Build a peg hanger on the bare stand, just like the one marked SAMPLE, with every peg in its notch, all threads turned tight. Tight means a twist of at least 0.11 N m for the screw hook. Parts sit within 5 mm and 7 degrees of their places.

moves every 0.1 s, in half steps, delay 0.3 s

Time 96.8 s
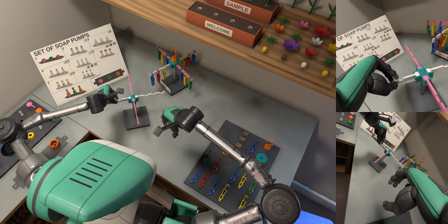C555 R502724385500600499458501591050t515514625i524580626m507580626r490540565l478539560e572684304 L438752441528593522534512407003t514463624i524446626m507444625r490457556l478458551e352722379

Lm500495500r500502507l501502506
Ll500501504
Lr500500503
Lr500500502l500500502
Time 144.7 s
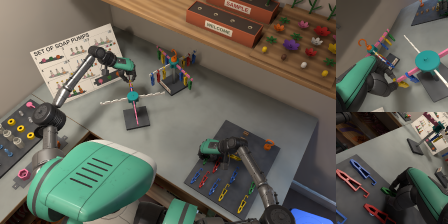C555 R541791386500600498409500541004t515533624i515561625m506543574r490540566l479540559e581726300 L452752471505600502403505476000t515464624i516442625m507455562r490457556l478459551e383724398

Rt501505498i501495498m500500499r500500499l500500499
Rt501510497i501491497m500500497r500500497l500500497
Rt501511497i501490497
Ri502490497m500500497r500500497
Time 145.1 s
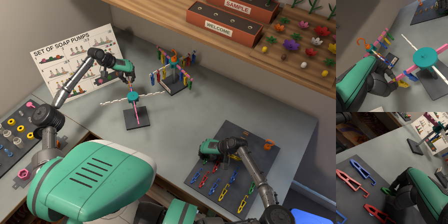C555 R541791386500600498409500541003t515533624i516560625m506543574r490540566l479540559e581726300 L451754470505600502403506476000t515464624i516442625m507455562r490457556l478459551e382725398

Rt501511497m500500497r500500497l501501498 Lt501492498i501509497
Rm500500497l501501498 Lt500497499i500503499
Rm500500497r500500497l501501498 Lt500501500i500499500
Ri501489496m500500497r500500497l500500498 Lt500501500
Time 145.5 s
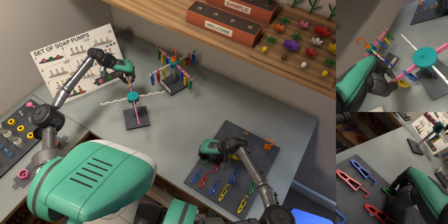C555 R541791386500600498409500541002t515535624i516559625m506544571r490540563l479540556e581726300 L451754470505600502403506476000t515464624i516442625m507455562r490457556l478459551e382725397

Lt500502500i500498500
Rm500500497r500501497l500500498 Lt500502500i499498500
Lt500504500i499496500
Lm500500502r500501502l500501501
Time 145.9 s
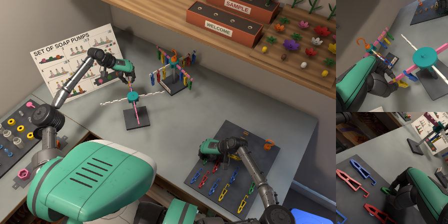C555 R541791386500600498409500541001t515535624i516559625m506544567r490540560l479541554e581726300 L451754470505600502403506476003t515465624i516441625m507455562r490457556l478459551e382725397

Ri502490497m500501498r499501499l500501499 Lt500503500m500503504r500500504l500502505
Li500499500m499500506r500501504
L500498500m499502506r500503504
R499494498r500502499 L500490500m499500507r500503504
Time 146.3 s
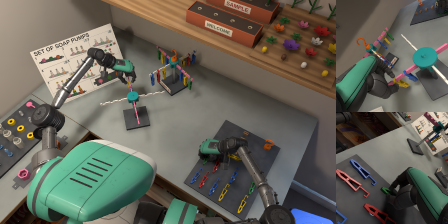C555 R541791386500600498409500541001t515535624i516559625m506544565r490541557l479541552e581726300 L451754470505600502403506476008t515469624i515437625m507455563r490458557l478459551e382725397

R499486498 L499480498r500501505l501500502
R500466500 L501460497m500499504
R494446502502498499500 L504444494497500499500r500500502
R475430512511490500500 L512440482488496496500r500500501l500500502
